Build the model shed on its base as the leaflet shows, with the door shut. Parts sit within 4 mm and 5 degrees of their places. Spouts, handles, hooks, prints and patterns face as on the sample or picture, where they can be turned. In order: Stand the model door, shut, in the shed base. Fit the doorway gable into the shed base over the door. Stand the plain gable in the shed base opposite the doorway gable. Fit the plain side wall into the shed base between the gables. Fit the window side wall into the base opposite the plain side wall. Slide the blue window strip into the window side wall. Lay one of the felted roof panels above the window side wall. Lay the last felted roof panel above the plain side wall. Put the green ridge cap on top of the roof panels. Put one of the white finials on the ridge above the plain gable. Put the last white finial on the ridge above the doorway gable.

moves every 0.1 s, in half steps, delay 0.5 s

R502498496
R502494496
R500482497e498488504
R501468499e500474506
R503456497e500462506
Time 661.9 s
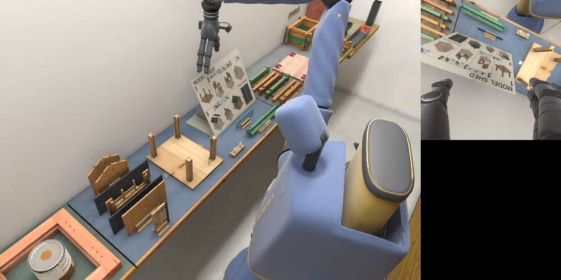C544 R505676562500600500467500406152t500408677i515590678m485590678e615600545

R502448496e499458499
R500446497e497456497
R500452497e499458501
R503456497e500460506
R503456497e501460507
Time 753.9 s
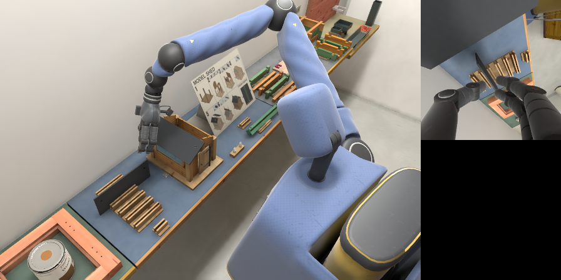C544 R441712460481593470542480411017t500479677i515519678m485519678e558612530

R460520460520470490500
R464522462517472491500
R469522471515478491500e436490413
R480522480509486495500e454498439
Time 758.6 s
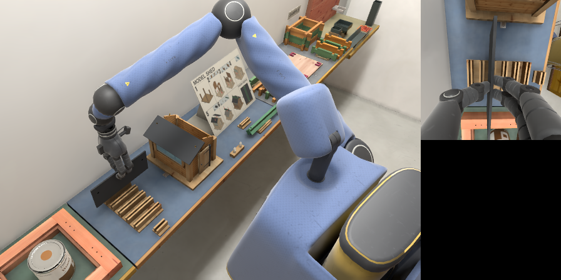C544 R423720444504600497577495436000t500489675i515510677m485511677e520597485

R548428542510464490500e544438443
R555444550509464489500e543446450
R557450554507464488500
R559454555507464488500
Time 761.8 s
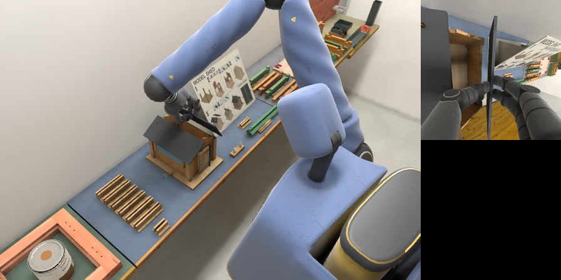C544 R486705503535582545553443563000t500489675i515510677m485511677e545568465

hold
R499498494
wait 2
Rt500524487m500480490
hold
R498498493499498502500
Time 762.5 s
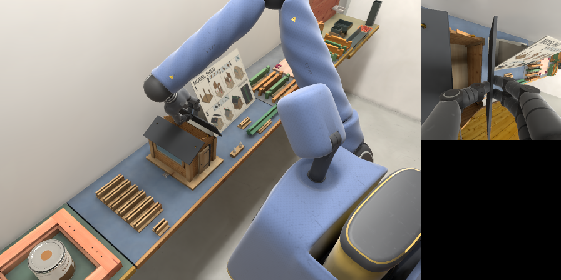C544 R485705503535582545553443563000t500489675i515510677m485511677e545568466

R493502490496498505500
R491504485495500506500
R488508483494500505500
R484512478494500505500
R484512478495500504500
R488508483495500504500
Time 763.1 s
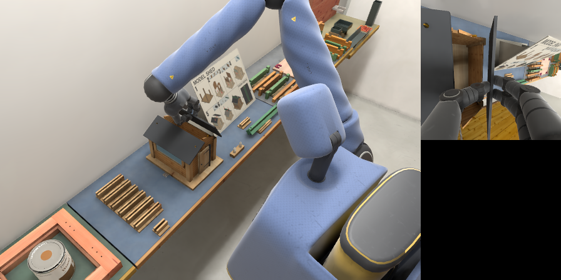C544 R485705502534583544553445564000t500489675i515510677m485511677e546568467

R493504490495500504500
R498500493498500503500
hold
hold
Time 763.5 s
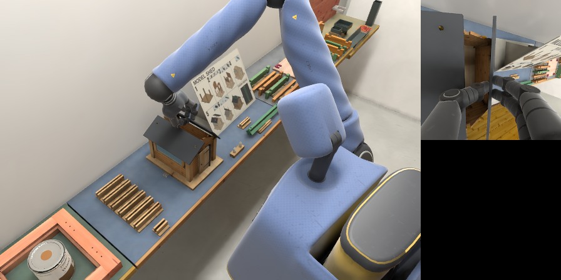C544 R482708498531586540555449567000t500488676i515510677m485510677e546569470

R500498497
R500498497496500502500t500521489i500485494m500485494
R500500497495500504500t500516492i500489496m500489496e514508534
R501500496491500508500t500513494i500492497m500492497e526516561
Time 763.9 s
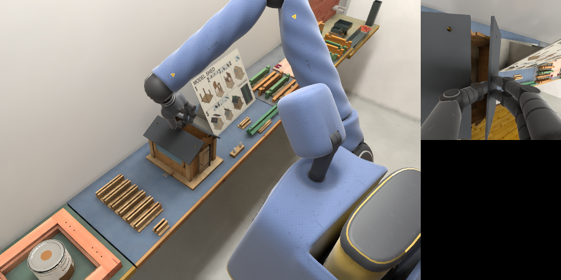C544 R481709497530587539555451567000t500488676i515510677m485510676e547569471

R501500496487500510500t500512495i500493498m500494498e540520579
R500498497485500513500t500511495i500495498m500495498
R500500497483500512500t500510496i500496499m500496499
R499498494482500514500t500510496i500497499m500497499
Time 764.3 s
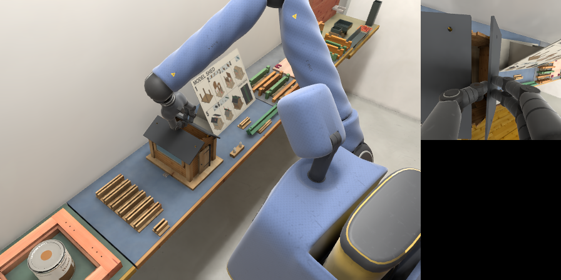C544 R481709497529588538556452568000t500487677i515510677m485510677e548570474

R499500494482500514500t500509496
R500500497483500515500m500497499
R500500497485500513500t500509496i500496499
R500500497486500512500
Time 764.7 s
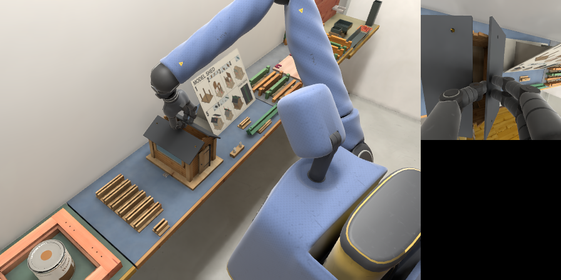C544 R481709497522593529559464572002t500486677i515510677m485510677e557572487

R498502496488500509500
hold
R498502496
R498502496498500503500t500510496i500492498
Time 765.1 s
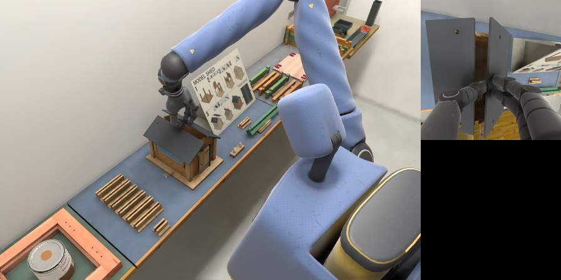C544 R481709497513598518562478575007t500484678i515513678m485514677e567575498

R500502497
hold
R500502497496500502500
R500502497494500505500
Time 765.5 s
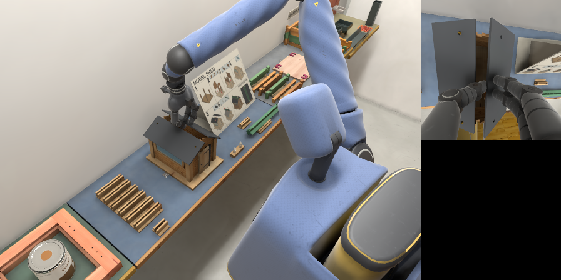C544 R481709497511598515562482576009t500483678i515514678m485514678e571576502

R500502497490500510500t500505498i500496499m500497499
R501504498486500512500t500501500i500499500m500499500
R501504498482502514500t500499500i500501500m500501500
R501504498482502514500t500499499i500503500m500503500
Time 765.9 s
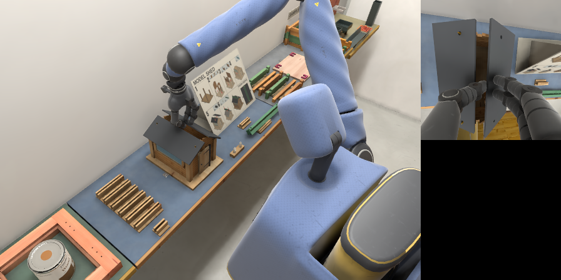C544 R481709497510599514563483576009t500483678i515515678m485515678e571576502

R503504500482500514500t500498499i500504500m500504500
R501502498482500514500t500497498i500505500m500505500
R501502498482500514500t500499498m500505500e557536551
R501502498483500515500t500500498
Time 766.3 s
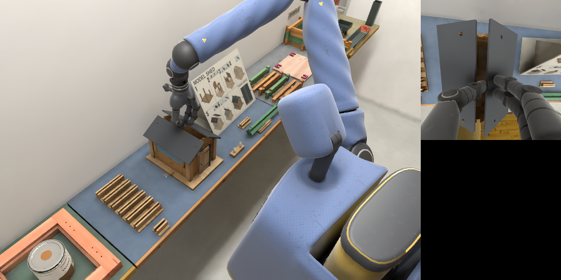C544 R481709497502600505564495577014t500480679i515516678m485516678e579580510

R501502498483500515500t500501498
R501504498482500514500t500502499
R502502501483500512500t500505498i500497499m500497499
R502502501485500513500t500506499i500496499m500496499
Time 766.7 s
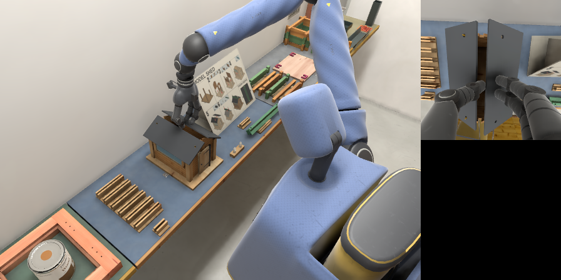C544 R481709497493600493564510577021t500477677i515520678m485521678e590586519

R503500500485500513500
R503500500485500513500
R503502500487500510500
R501502498490500507500t500503499m500499500
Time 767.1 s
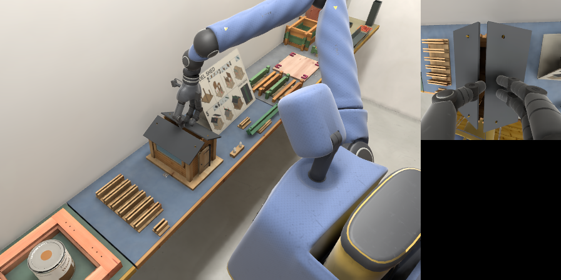C544 R481710497484597482562524575019t500479676i515520678m485521677e600593528

Rt500503499i500497499m500498500
hold
R499500494499498502500
Ri500499500
